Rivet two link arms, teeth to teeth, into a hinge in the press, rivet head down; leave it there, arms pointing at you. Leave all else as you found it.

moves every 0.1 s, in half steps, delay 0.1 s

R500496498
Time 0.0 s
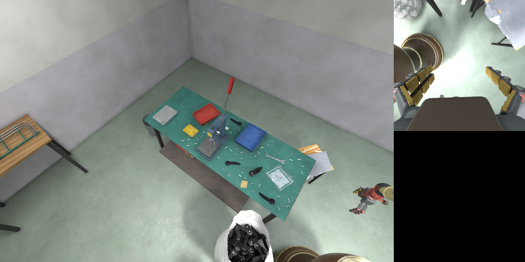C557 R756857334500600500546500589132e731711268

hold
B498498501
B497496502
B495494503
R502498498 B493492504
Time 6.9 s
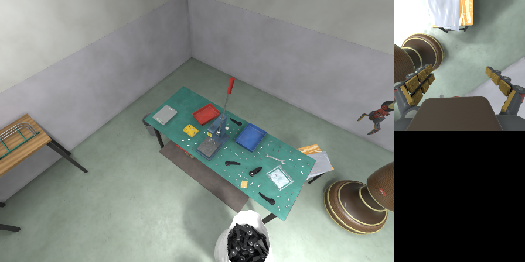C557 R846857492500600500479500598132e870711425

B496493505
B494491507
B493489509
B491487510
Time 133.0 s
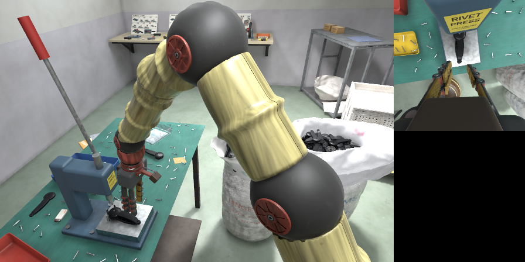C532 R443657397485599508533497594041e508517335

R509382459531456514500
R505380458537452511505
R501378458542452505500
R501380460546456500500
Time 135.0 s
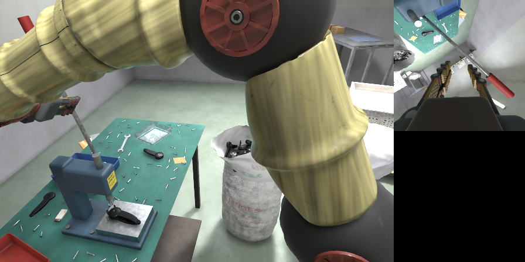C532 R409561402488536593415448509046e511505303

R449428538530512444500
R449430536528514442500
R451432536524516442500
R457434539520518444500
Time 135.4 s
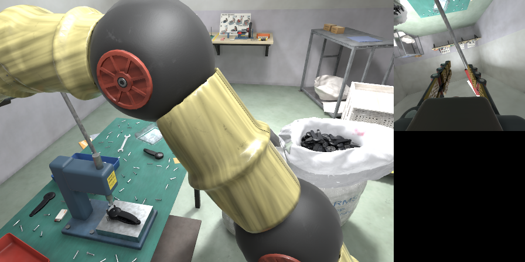C532 R396546409506517598402485509046e491517308

R474448552515516455500
R489466565510512467500
R508480578506508479500
R523492587
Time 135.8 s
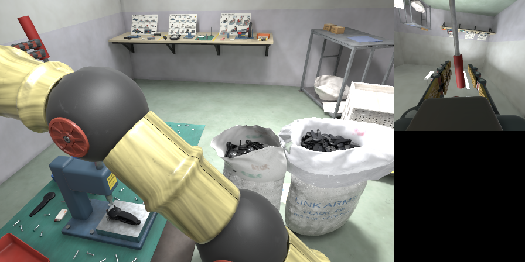C532 R388535419521502598403516520046e474533316

R529498592
R527498590
R525500584
R522502575
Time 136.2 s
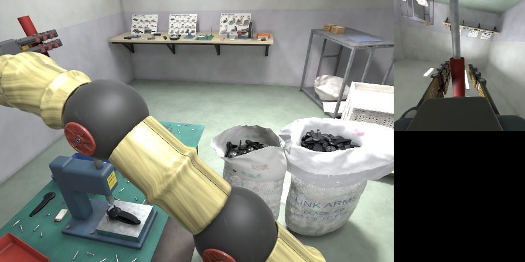C532 R392534437523500597404519522046e472540325

R518500555
R515500535
R511498515
R508500505
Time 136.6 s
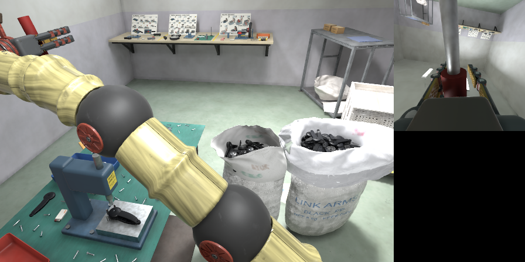C532 R395534449523500597404519522046e472544332

hold
hold
hold
hold
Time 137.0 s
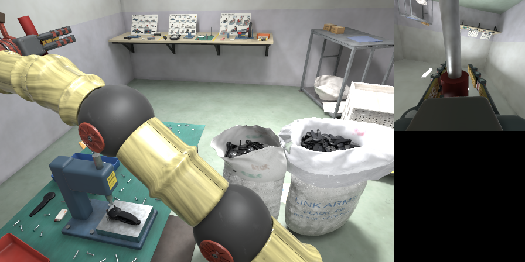C532 R395534450522500597404520522046e472544332

R506498502
R508500501
R508500501
hold
hold
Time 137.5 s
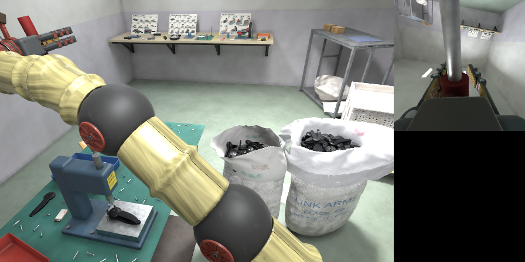C532 R395534451522500597404520522046e472543332

hold
R512496499500500502471
R518494499
R528490496502500504500
R534488493503502508500
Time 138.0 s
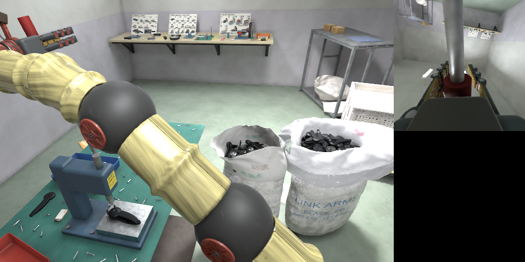C532 R396534450522500597404519522046e473542332

R543486491501502510500
R551486488501502512500
R565482485503502516500
R575482482504504520500
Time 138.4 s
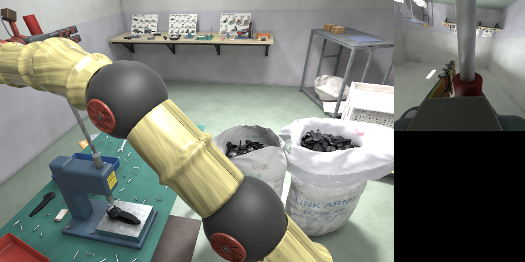C532 R404533449524499597404513524018e480533329

R585482479504504522500
R591486479502504522500
R595492479502504524500
R597496479502504524500
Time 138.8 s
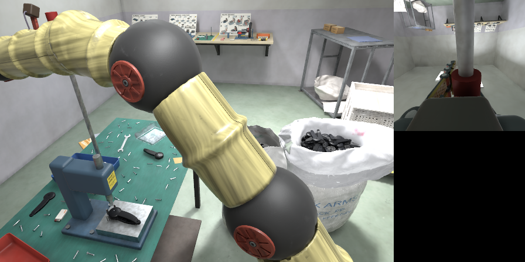C532 R420530445526499596404498526017e493520324

R597500479502504524500
R597502479502506524500
R600506476500510524500
R604514474498514524500
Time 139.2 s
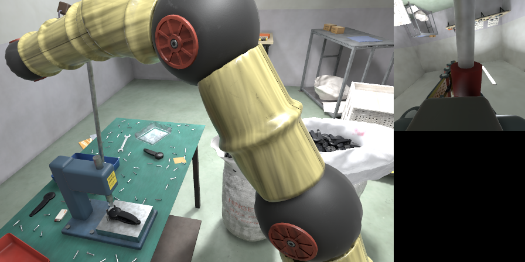C532 R440531440530500596406480529017e507510318

R610520471496524524500
R616528469494530527500
R614536467492532527500
R612540465490534527500
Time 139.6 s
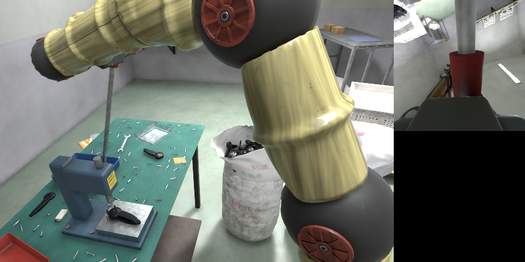C532 R463535434543508590417465543017e517505313

R610546464488534527500
R605552462486532527500
R603558460486530527500
R601560462484528529500
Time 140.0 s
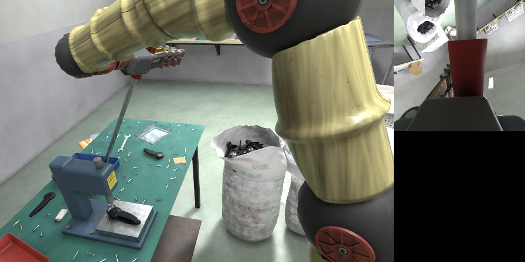C532 R486546427560524577437455563017e524502311

R597566462482528529500
R593568463482528529500
R589574463480528532500
R587578463478526534500
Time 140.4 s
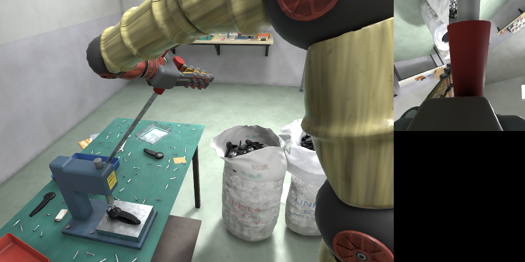C532 R505561418568542560460452578017e532500308

R584584466477524536500
R578588466477524540500
R568592467475524542500
R558598468475522544500
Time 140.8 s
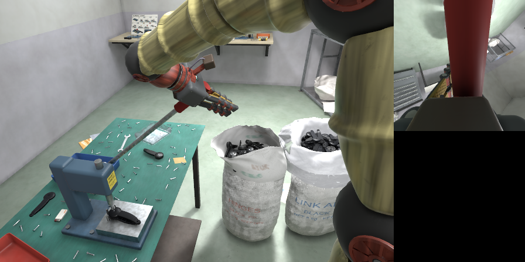C532 R521579409565564541485457589017e539499306

R548604468473520546500
R542604469473518546500
R536604467471514544500
R528604468473512544500
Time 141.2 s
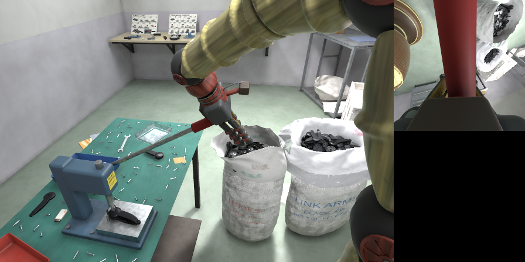C532 R531601402548585521509472595017e544499305

R516604469473510544500
R510604471473508542500
R505592482483504537500
R503582492494502531500
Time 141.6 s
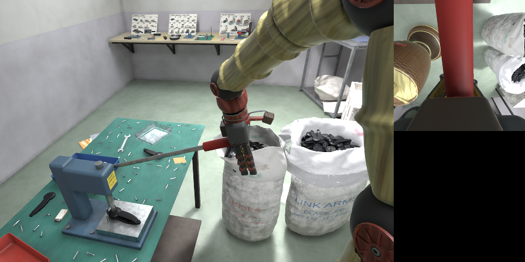C532 R535623395521598501522494597017e546500310

R500568498502500526500
R500558498502500520500
R502546498503498514500
R504536498
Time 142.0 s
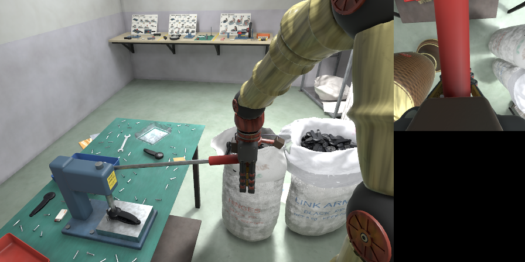C532 R535639394503600499523500597017e548502317

R504524496
R506524496
R506524494
hold
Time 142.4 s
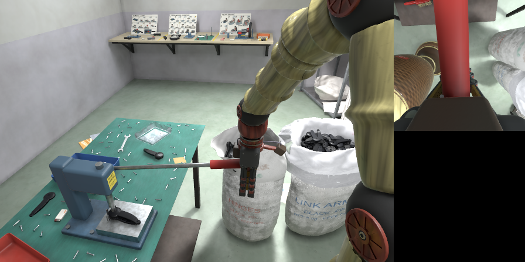C532 R535642395501600501523499597017e548503319

Re494494533
Re494494533
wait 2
R508536493
R510548493
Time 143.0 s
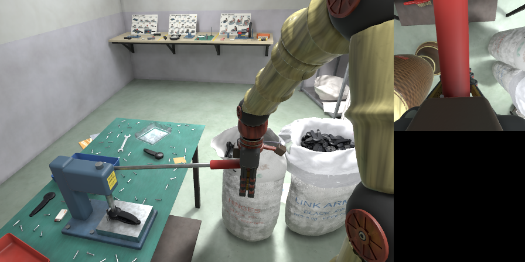C532 R535643395501600501523499597017e548503319

R509546491
hold
R507546489
hold
hold
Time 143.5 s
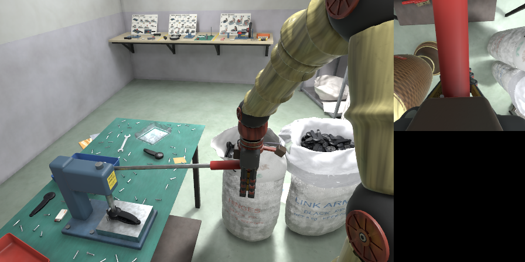C532 R535643395501600502523497597017e548503319

R513586485492498505500
R516622479490498505500
R502504502500500502500
R502502504
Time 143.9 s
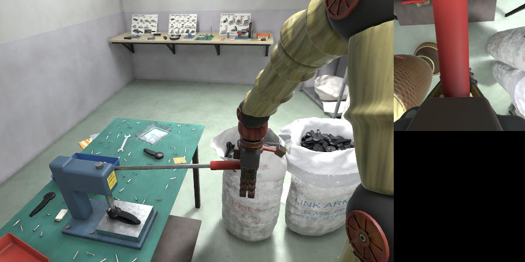C532 R535643395501600503523497597017e548503320

hold
R504510498496500502500
hold
R504518498
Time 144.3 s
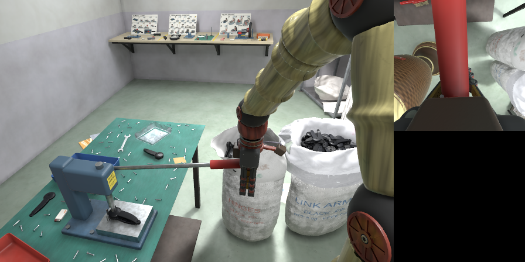C532 R535642395502600504523496597017e548503318

R511566491492498503500
R519618481488498505500
R520624478486498505500
R503498508500500500500
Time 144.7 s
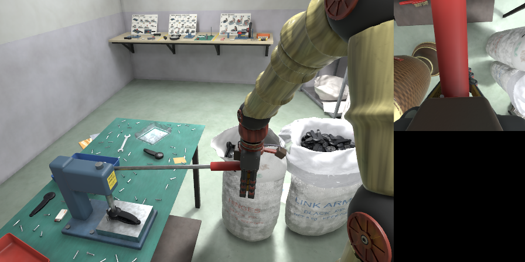C532 R536644395502600503523497597017e548504321

hold
R501500508500500502500
R501500508
hold
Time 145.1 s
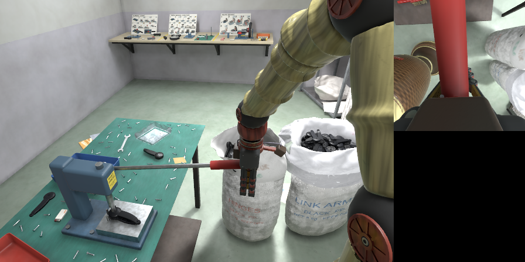C532 R536642396503600506524493597017e548503318

R506538496492498505500
R513598483485498507500
R518626479483496507500
R502506504500500502500
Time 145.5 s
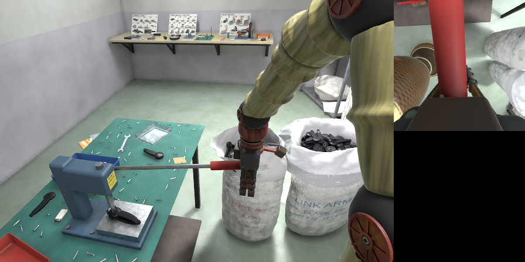C532 R536643396501600506524494597017e548503319

hold
hold
hold
hold
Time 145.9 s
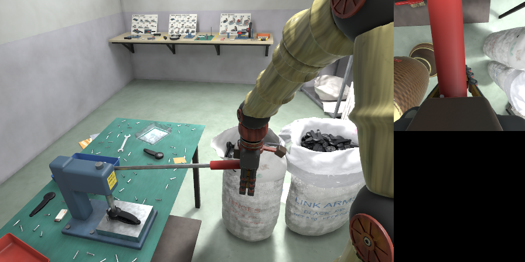C532 R535643397501600508524492597017e548503317

R513572485486498503500
R520622472480496504500
R502500504500500500500
hold
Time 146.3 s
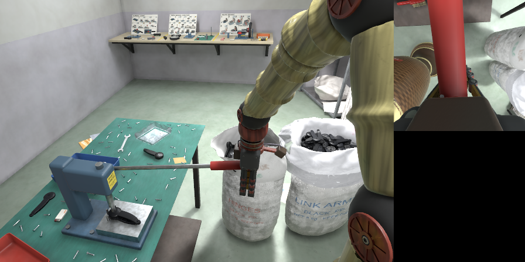C532 R536644396501600506524493597017e548503319

hold
hold
hold
R506522498494500502500
R511572485488498503500
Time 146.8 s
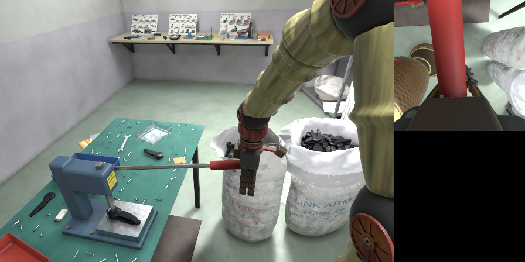C532 R535643397502600508524492597017e548503317

R518620475480496504500
R502500504500500500500
hold
hold
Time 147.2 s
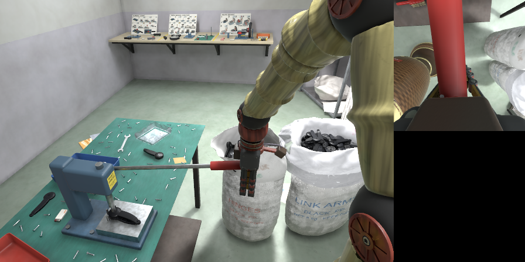C532 R536643397502600507524492597017e548503318

hold
hold
R506522498494500502500
R511572485486498503500
R518620475480496504500
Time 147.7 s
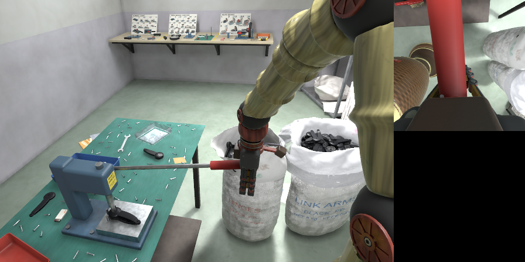C532 R536643397501600508525492597017e548503317

R502500506500500500500
hold
hold
hold
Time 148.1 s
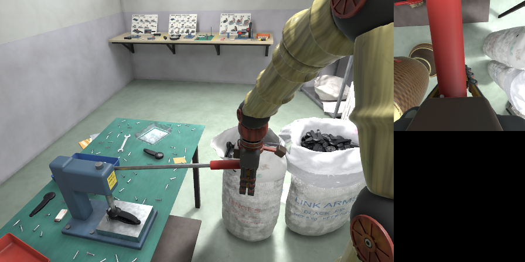C532 R536643397502600508525491597017e548503317

R504512500
hold
R509550489490498503500
R516608475480496506500
R518624471478494504500
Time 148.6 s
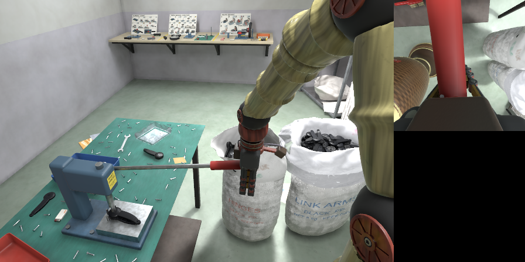C532 R536644397501600508525492597017e548503318

R502508506500500502500
hold
hold
hold
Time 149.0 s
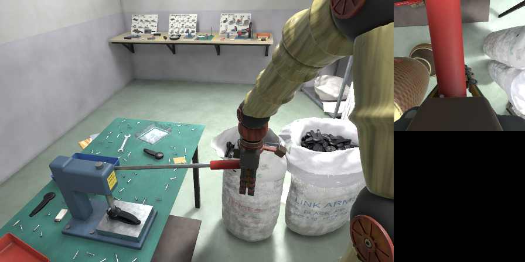C532 R536643397502600508525492596017e548503317

hold
R511572485486496503500
R518622471478494506500
R502500504500500500500
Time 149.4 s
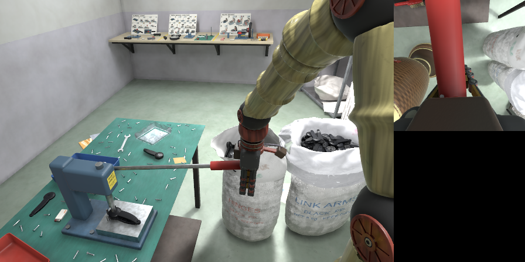C532 R536644397501600508525492597017e548503319

hold
hold
hold
hold
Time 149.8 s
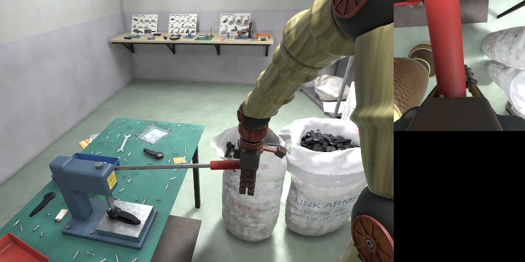C532 R536643397502600509525491596017e548503317

R506522498494498502500
R511572483486496503500
R518620471478494504500
R502500504500500500500
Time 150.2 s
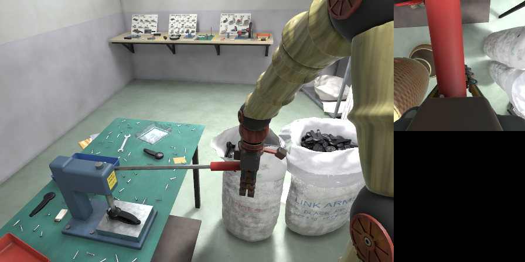C532 R536643397501600507525493596017e548503319

R502506506
hold
hold
hold
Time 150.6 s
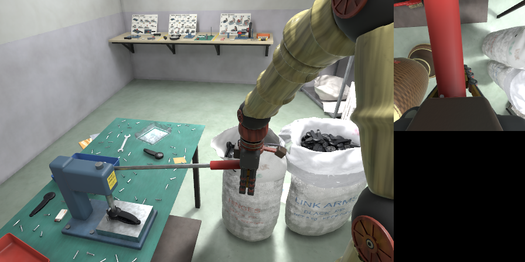C532 R536643397501600509526491596017e548503317

R506522498494498502500
R511572483486496503500
R518620471478492504500
R502500504500500500500
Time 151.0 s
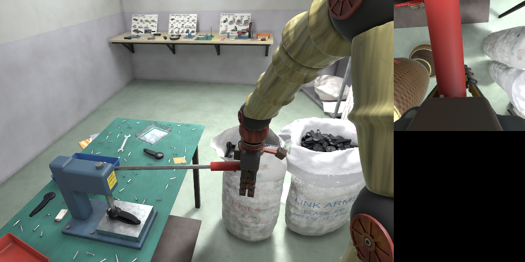C532 R536643397501600508526492596017e548503319

hold
hold
hold
hold
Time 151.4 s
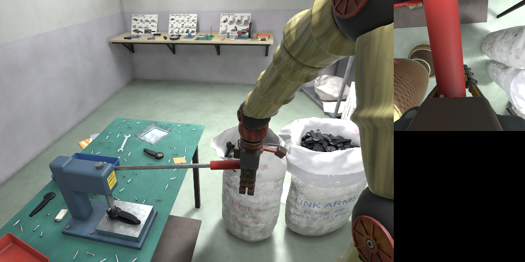C532 R536643397501600509526491596017e548503317

R506522498494498502500
R513572483486494503500
R518620471478492504500
R502500504500500500500
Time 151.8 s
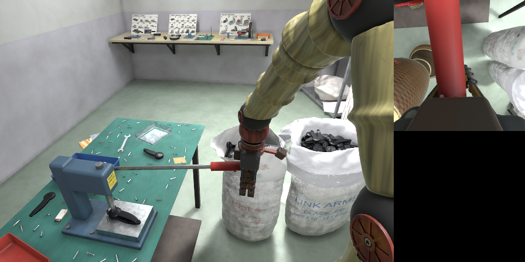C532 R536643397501600508526492596017e548503319

hold
hold
R504510502
hold
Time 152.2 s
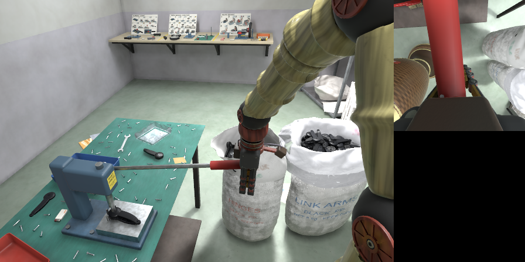C532 R536643397501600509526491596017e548503317

hold
R509548489490496503500
R516606473480492504500
R518622469476490504500
R502508506500500502500
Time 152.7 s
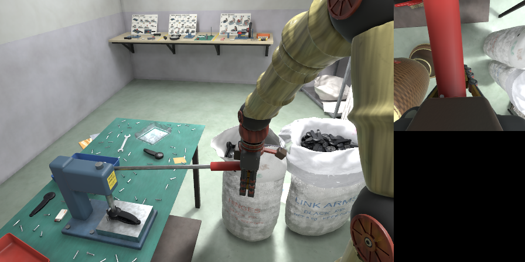C532 R536643397502600507526493596017e548503319

hold
hold
hold
hold
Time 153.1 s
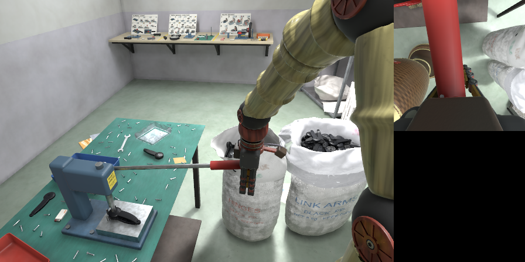C532 R536643397502600509527491596017e548503317

R511570483486494503500
R518620469476490504500
R502500504500500500500
hold
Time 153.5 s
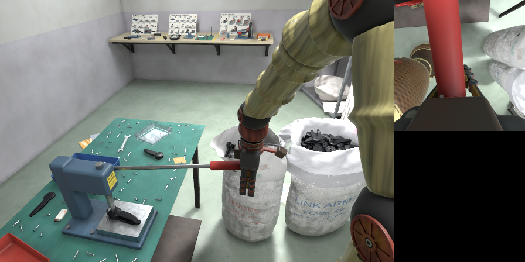C532 R536644397501600508526492596017e548503318

hold
hold
hold
R504516498494498502500
R505534484486494503500
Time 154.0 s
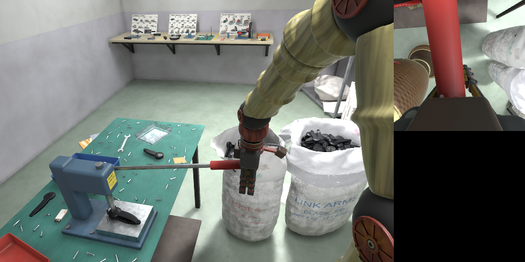C532 R536643398501600510526490596017e548503317

R506554471478490504500
R506554473480492502500
R507550481
hold
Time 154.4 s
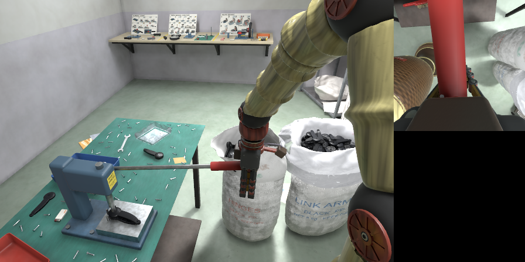C532 R535644395500600501525499597017e548504321

hold
hold
R511590483496492502500
R514624477496490502500
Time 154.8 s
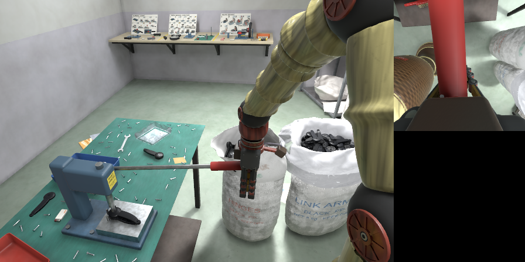C532 R535644395500600500524500597017e548504321

R502504504500500502500
hold
R502512502
hold
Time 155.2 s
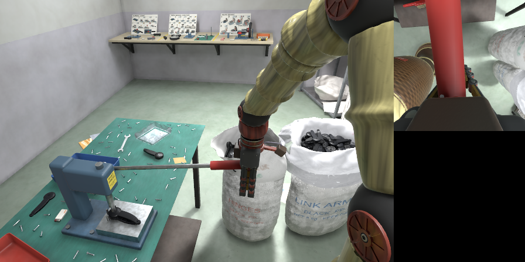C532 R535643396500600502525498597017e548504320

hold
R507544489496494500500
R511572481494492500500
R510572479
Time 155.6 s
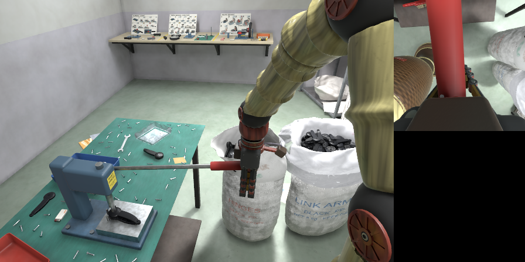C532 R535644396500600502524498597017e548504320

hold
R502500506500500500500
hold
hold
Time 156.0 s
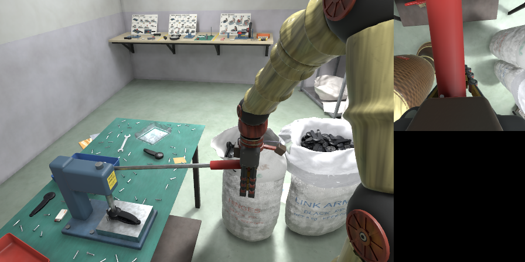C532 R535642396501600500525499597017e548504321

hold
hold
R509554485498496502500
R512590475496494502500
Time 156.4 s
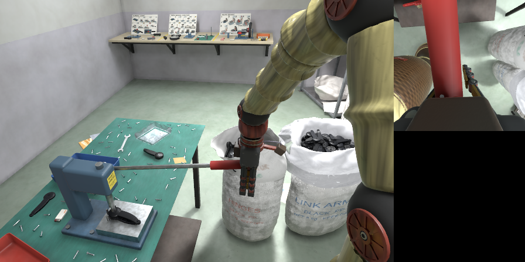C532 R535643396500600501525499597017e548504320

R512588471
R502502504500500500500
hold
hold
